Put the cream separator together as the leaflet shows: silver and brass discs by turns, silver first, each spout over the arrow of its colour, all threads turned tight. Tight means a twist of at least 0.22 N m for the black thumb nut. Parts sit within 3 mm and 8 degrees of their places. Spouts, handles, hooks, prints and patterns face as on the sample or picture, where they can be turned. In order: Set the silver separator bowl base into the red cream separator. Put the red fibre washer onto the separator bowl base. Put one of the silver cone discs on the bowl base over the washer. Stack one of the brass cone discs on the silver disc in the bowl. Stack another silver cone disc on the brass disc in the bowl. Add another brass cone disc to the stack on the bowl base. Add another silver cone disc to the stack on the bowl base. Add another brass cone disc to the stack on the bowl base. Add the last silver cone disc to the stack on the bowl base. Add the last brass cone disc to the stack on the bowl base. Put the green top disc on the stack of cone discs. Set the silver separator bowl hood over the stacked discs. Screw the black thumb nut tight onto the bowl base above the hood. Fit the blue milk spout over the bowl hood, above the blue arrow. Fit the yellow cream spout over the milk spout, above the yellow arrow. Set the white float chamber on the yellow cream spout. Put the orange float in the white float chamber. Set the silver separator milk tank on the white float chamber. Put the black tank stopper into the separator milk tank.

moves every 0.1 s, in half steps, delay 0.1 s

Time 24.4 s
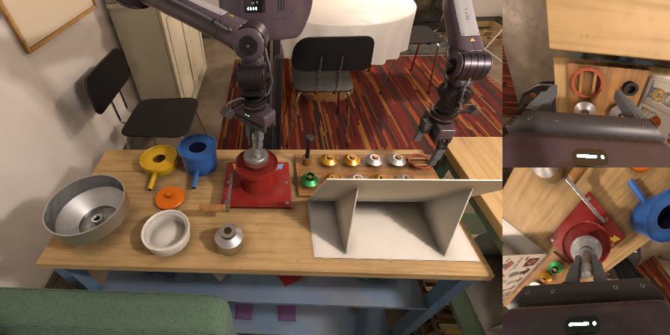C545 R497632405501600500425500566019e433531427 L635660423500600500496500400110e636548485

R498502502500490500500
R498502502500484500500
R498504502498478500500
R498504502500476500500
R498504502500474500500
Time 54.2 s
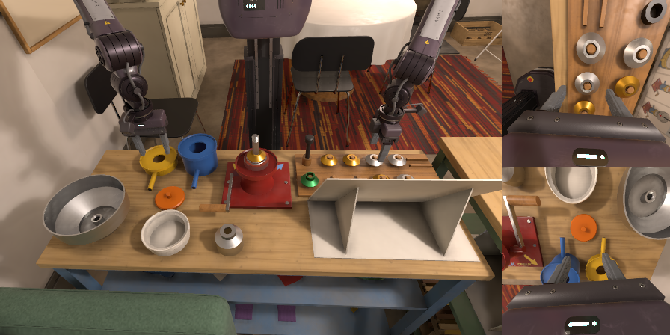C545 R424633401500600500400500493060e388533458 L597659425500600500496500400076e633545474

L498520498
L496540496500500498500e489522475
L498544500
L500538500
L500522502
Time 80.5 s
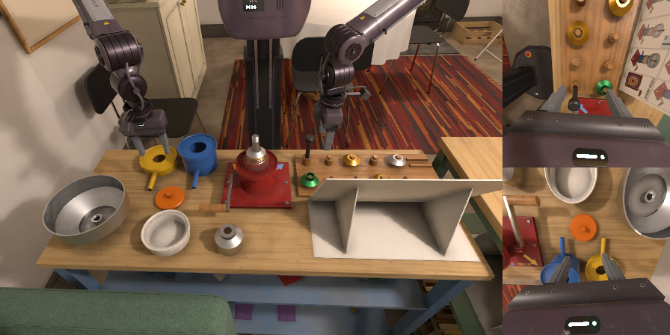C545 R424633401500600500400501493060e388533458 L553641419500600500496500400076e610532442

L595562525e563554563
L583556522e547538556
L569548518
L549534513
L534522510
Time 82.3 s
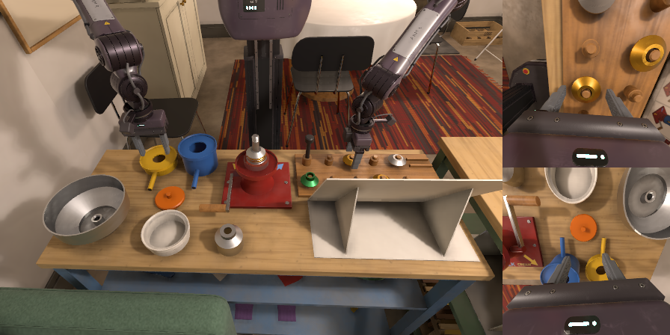C545 R424633401500600500400500493060e388533458 L578668425500600500496500400076e625549458

hold
hold
L500500502500500500478
hold
hold
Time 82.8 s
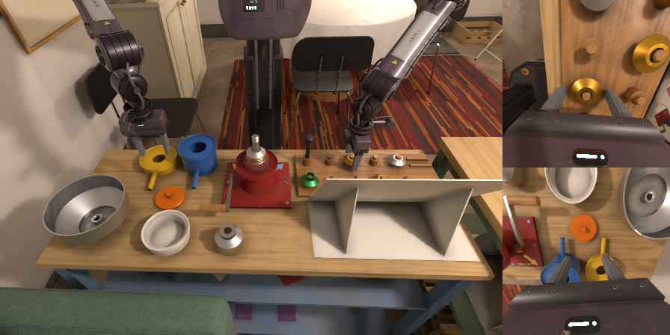C545 R424633401500600500400500493060e388533458 L578669425500600500496500400076e624550458

L502498502
hold
hold
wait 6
L498498502
hold
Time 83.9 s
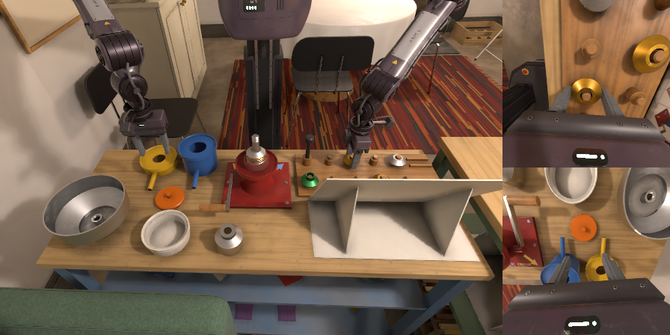C545 R424633401500600500400500493060e388533458 L578669425500600500496500400057e624550458

hold
hold
L500472502
L494440500
L472418495
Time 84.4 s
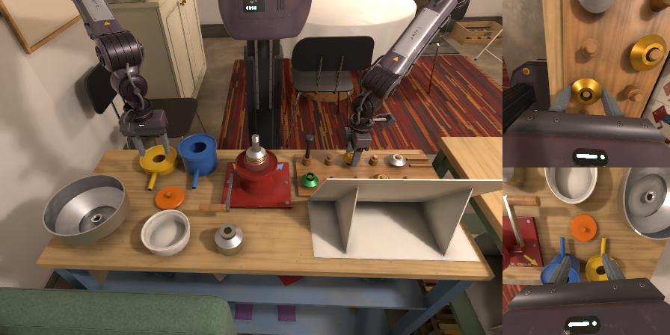C545 R424633401500600500400500493060e388533458 L578665425500600500496500400057e625549458

L444410489
L419416482
L403428477
L395438475e432478424
L393440477e426476428
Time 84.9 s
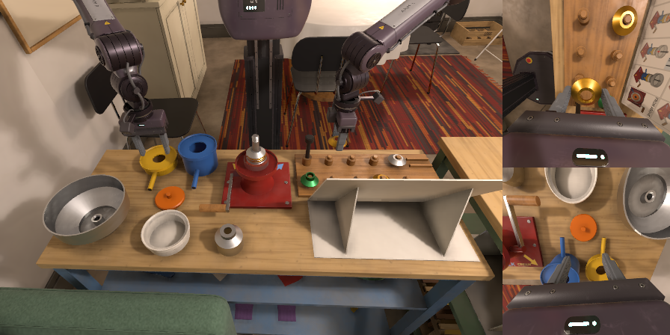C545 R424633401500600500400500493060e388533458 L558643420500600500496500400057e620542452

L391444476e417478432
L391450476e409470437
L389450474e395452443
L389452474e390446454
L389452474e394456467
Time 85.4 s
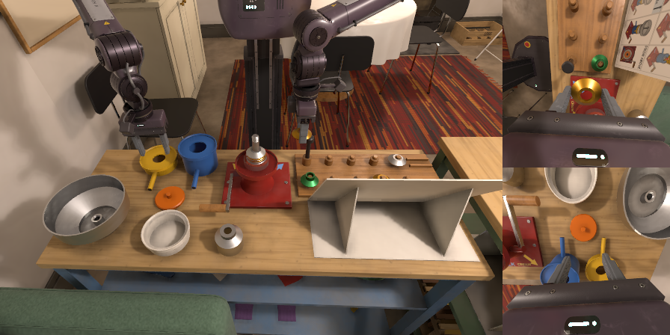C545 R424633401500600500400500493060e388533458 L528629413500600500496500400057e596533434

L393458477e391462476
L399466477e397470485
L413480480e410488491
L437490487
L458496492
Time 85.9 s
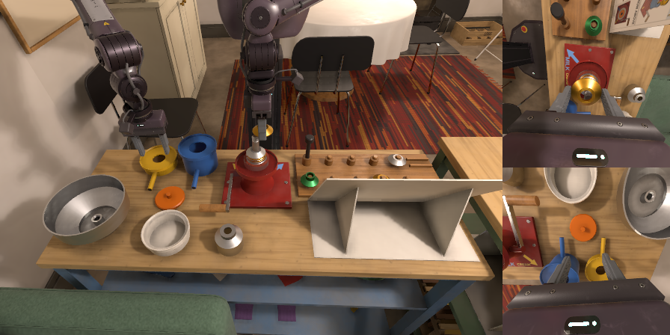C545 R424633401500600500400500493060e388533458 L500621407501600500496500400057e568524428

L482498497
hold
L502498502
hold
hold
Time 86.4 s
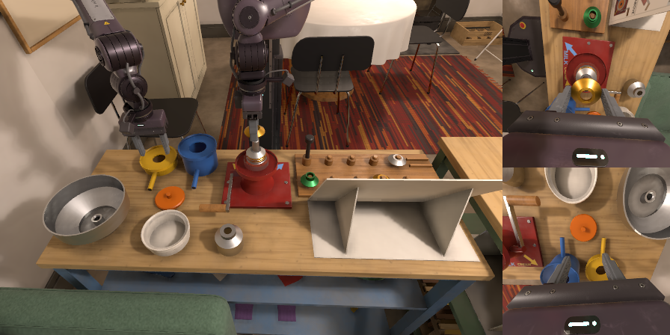C545 R424633401500600500400500493060e388533458 L496620406500600500496500400057e562524428

hold
hold
hold
L506498502
hold
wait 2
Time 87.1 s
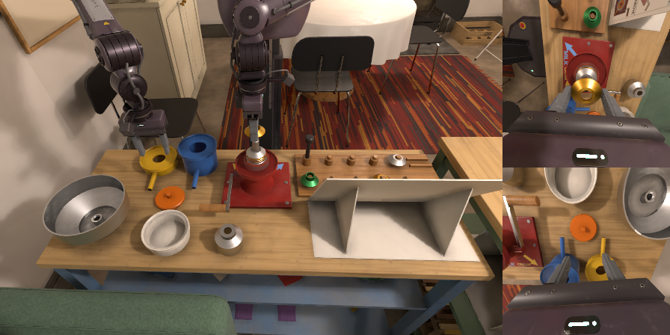C545 R424633401500600500400500493060e388533458 L497620406500600500496500400057e563524428

L504520502
L504540502498500500500
L504542502
L502536502
L502544502
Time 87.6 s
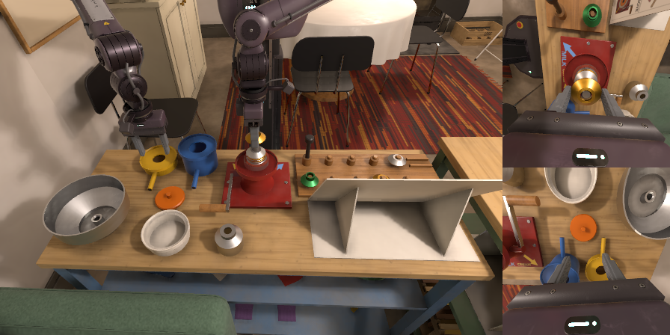C545 R424633401500600500400500493060e388533458 L497627405500600500496500400057e562528427

L502552502
L502544502
L502528502500500500519
L504512502
hold
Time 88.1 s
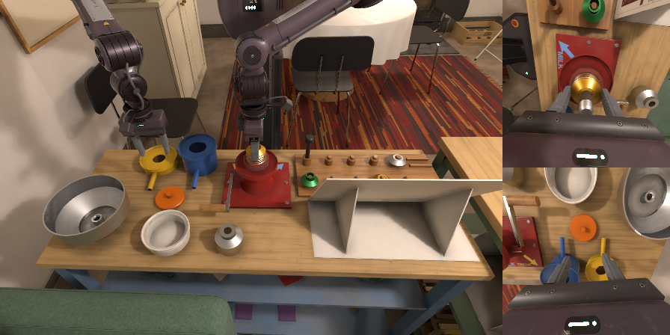C545 R424633401500600500400500493060e388533458 L497638405501600500496500400057e560535426

hold
hold
hold
hold
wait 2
L508478502
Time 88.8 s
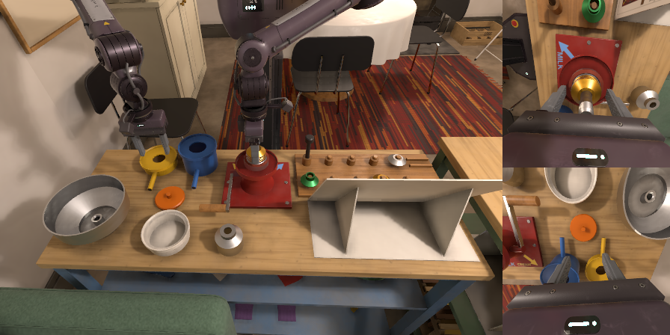C545 R424633401500600500400500493060e388533458 L497639405501600500496500400076e560535426

L522462505e518470503
L558474511
L593496517
L613506520
L621510520
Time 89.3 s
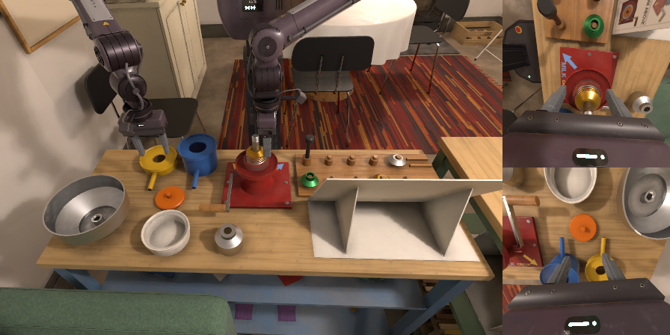C545 R424633401501600500400501493060e388533458 L508634407501600500496500400076e572531427

L623512522e603490531
L623512522e596490539
L621514522e596496547
L621518520500500500500e595516555
L621524520e599536565
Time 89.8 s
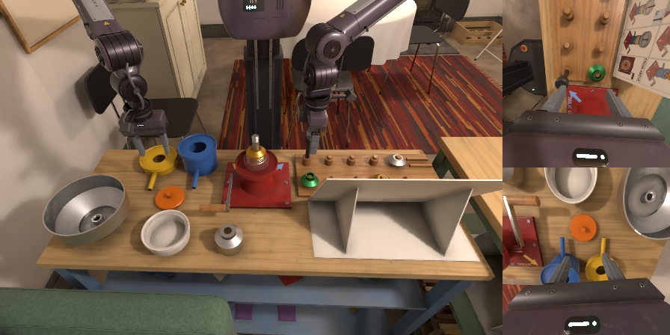C545 R424633401500600500400500493060e388533458 L542638412500600499496499400076e600529437

L621532520e592542573
L619536520e578546576
L619536520e568538580
L617536520500500500500e558532581
Re502502496 L617536520e546526576
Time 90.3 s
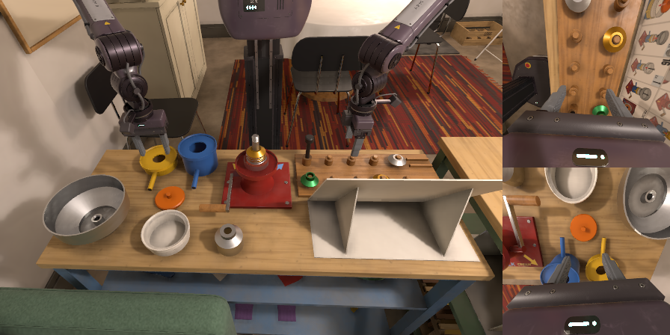C545 R424633401500600500400500493060e388533458 L575646417500600500496500400076e625539458

L617536522
L615532520
L605530517
L589528515
L564520511
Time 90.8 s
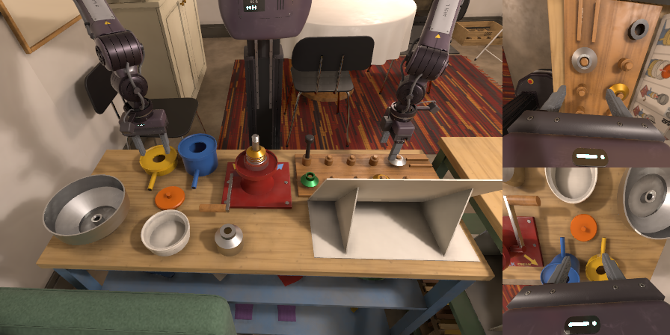C545 R424633401500600500400500493060e388533458 L606656422500600500496500400076e634544477

L540510508
L518504505
L506500502
hold
hold
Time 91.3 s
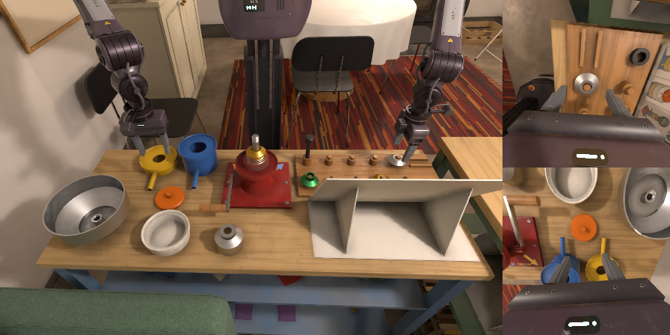C545 R424633401500600500400500493060e388533458 L617659424500600500496500400076e635545481

hold
hold
L498498502
L496498502
L496498500
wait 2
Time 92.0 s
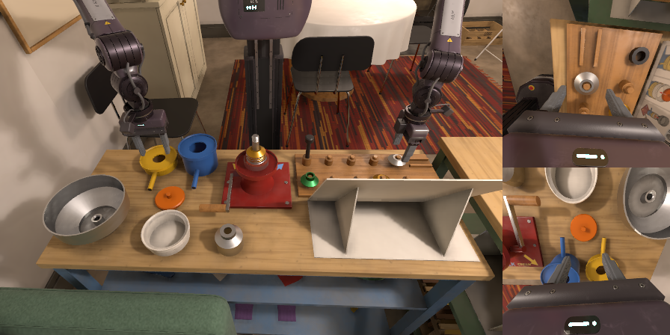C545 R424633401500600500400500493060e388533458 L616659424500600499496499400076e635545481

hold
L500518502
L500538500502500500500
L500544500
L498536500
L498520502
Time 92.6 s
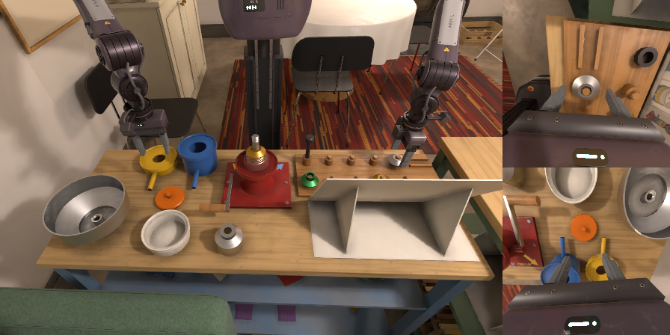C545 R424633401500600500400500493060e388533458 L616666423500600501496501400076e634547476

hold
L500498502
L500498502498500500478
hold
hold
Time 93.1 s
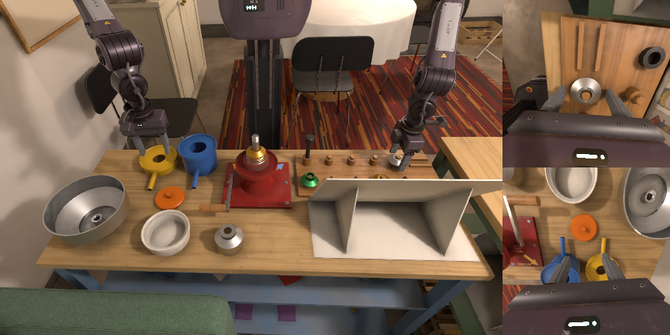C545 R424633401500600500400500493060e388533458 L616669423500600500496500400076e633548475

hold
hold
hold
hold
hold
L500468502
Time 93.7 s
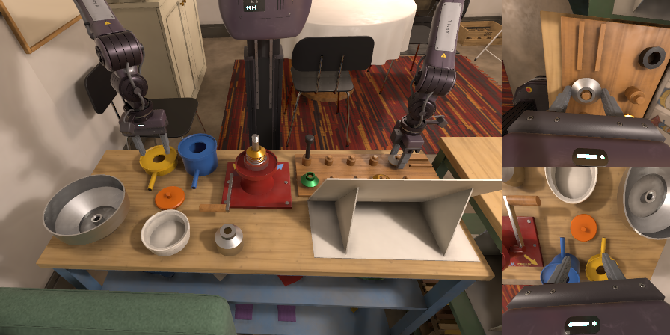C545 R424633401500600500400500493060e388533458 L616669423500600500496500400057e633548475

L492436500
L464420496
L430422492
L401436487
L383452482
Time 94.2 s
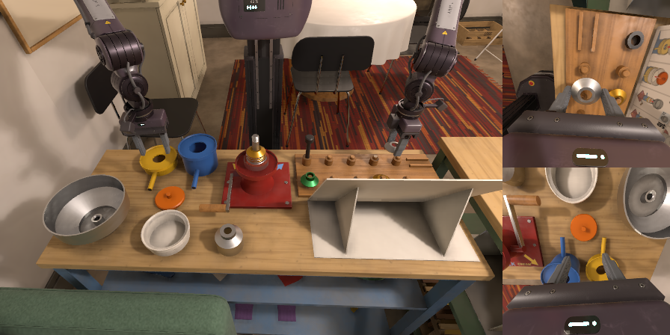C545 R424633401500600500400500493060e388533458 L606652422500600499496499400057e635544480

L377460482502500500500
L377460484e462488416
L377460484e450486411
L379460484e444490411
L377462484e434490415
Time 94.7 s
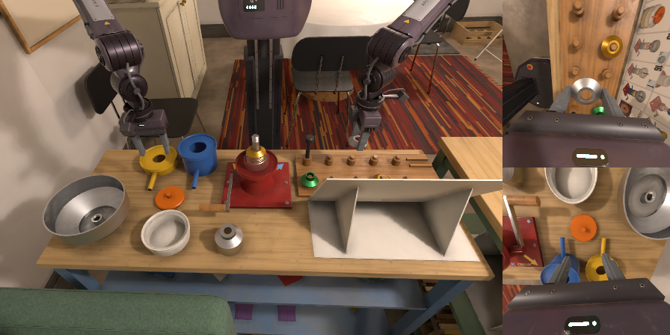C545 R424633401500600500400500493060e388533458 L572641416500600500496500400057e626542460

L377462484500500500500
L377460484e410470417
L377458484e398448425
L379458482e393452436
L379460484e386458448
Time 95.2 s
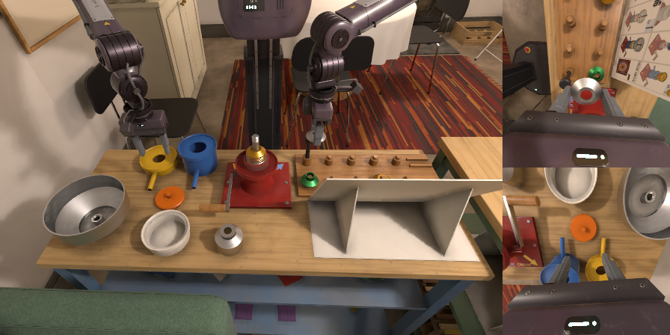C545 R424633401500600500400500493060e388533458 L538630411501600500496500400057e604534438

L379462484e388462460
L383464484e387466472
L389470484e389472482
L403480487e400488489
L428490492e428502494
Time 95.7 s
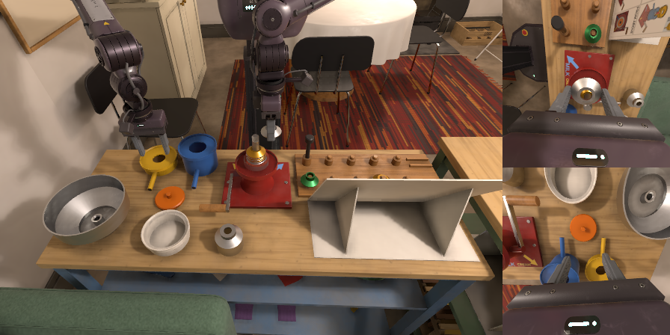C545 R424633401500600500400500493060e388533458 L505621407501600501496501400057e573524428

L456496496
L480498497
hold
hold
hold
